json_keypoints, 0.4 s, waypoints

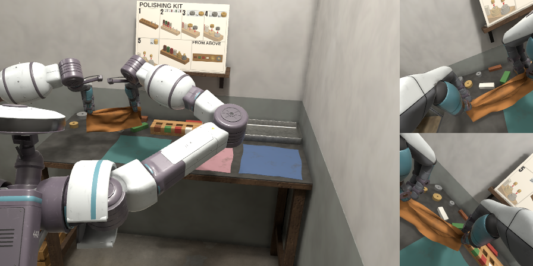R 822 -238 983, 14 -7 -99, 98 14 13, 0, tips 21 48 155, 30 66 155, 6 64 155. L 799 -51 981, 14 -8 -99, -98 -15 -13, 0, tips 21 -48 153, 30 -65 155, 6 -65 152. Base. Camera -730 -387 1582, 90 -8 -43, -8 -100 3
{"right": {"points": [804.9, -229.3, 1101.7, 811.7, -239.6, 981.9, 831.3, -236.7, 984.4], "thumb": [20.7, 47.7, 154.6], "index": [30.1, 66.0, 155.2], "middle": [5.8, 64.3, 154.9]}, "left": {"points": [782.3, -41.3, 1099.7, 789.6, -52.2, 980.0, 809.2, -49.2, 982.6], "thumb": [21.2, -48.5, 153.5], "index": [30.3, -65.0, 155.0], "middle": [5.5, -65.0, 152.5]}, "base": [0.0, 0.0, 0.000]}

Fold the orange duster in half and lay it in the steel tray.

{"right": {"points": [794.6, -168.9, 1093.3, 794.8, -175.5, 973.1, 814.7, -175.0, 974.7], "thumb": [24.2, 75.0, 144.9], "index": [29.0, 50.4, 148.7], "middle": [6.3, 56.9, 151.4]}, "left": {"points": [793.8, 20.3, 1092.3, 794.2, 14.0, 972.1, 814.1, 14.5, 973.7], "thumb": [23.6, -70.9, 144.5], "index": [28.9, -49.5, 148.1], "middle": [5.9, -61.9, 150.9]}, "base": [-0.2, -0.5, 0.001]}
